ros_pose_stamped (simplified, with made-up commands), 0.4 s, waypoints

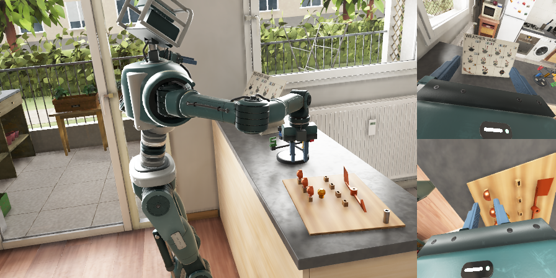R 459 -291 108, 0 1 -100, 96 -28 0, 32. L 274 554 371, 95 -7 -29, -7 -100 -1, 110. Base. Camera -75 -1347 612, 19 92 -33, 97 -23 -9
right_pose: {position: {x: 0.4586, y: -0.2909, z: 0.1075}, orientation: {x: -0.798, y: -0.602, z: -0.004, w: 0.003}}
right_gripper: {position: 0.0318}
left_pose: {position: {x: 0.2744, y: 0.5543, z: 0.3711}, orientation: {x: 0.803, y: -0.030, z: 0.596, w: 0.019}}
left_gripper: {position: 0.1100}
base: {forward: 0.0000, left: 0.0000, turn_left: 0.000}

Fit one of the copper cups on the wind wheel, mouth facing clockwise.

right_pose: {position: {x: 0.4575, y: -0.2968, z: 0.0925}, orientation: {x: -0.794, y: -0.608, z: -0.001, w: 0.000}}
left_pose: {position: {x: 0.2750, y: 0.5541, z: 0.3708}, orientation: {x: 0.803, y: -0.030, z: 0.595, w: 0.019}}
base: {forward: 0.0003, left: 0.0002, turn_left: 0.000}
